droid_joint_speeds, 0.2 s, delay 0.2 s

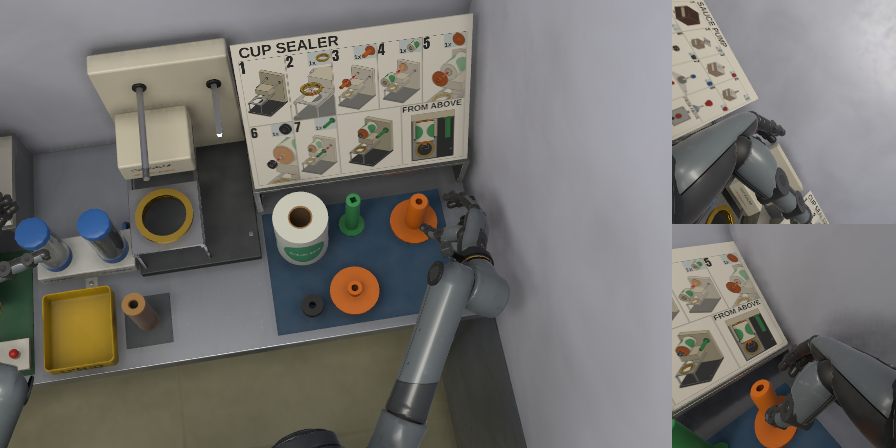R joints -11 14 48 102 45 -51 33, 407 -641 906, 71 29 -64, 38 -92 0, 56, tips 17 11 124, 27 83 125, 6 83 124, -13 40 67. L joints 12 29 -31 125 2 -24 129, 562 8 1204, 28 -95 16, -96 -27 9, 96, tips 17 13 122, 29 -106 123, 6 -107 125, -18 -107 121. Torso joints 718. Base. Camera 15 -227 2228, 32 -16 -93, -44 -90 1

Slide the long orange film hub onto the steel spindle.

[0.11, 0.00, -0.17, -0.24, -0.12, 0.24, 0.03, 0.42, 0.000, 0.000, 0.000, 0.000, 0.000, 0.000, 0.000, 0.000, 0.000, 0.000, 0.000, 0.000, -0.01, 0.00, 0.00, 0.01, -0.01, 0.00, 0.00, 0.00, 0.000, 0.000, 0.000, 0.000, 0.000, 0.000, 0.000, 0.000, 0.000, 0.000, 0.000, 0.000, 0.001, 0.000, 0.000, 0.00]
